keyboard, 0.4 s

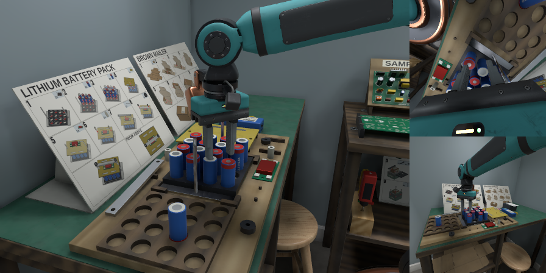R 29 289 623, 0 100 0, -90 1 -44, 40. Camera 1217, 0 38 92, 100 1 0

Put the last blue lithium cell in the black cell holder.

> a47 s87
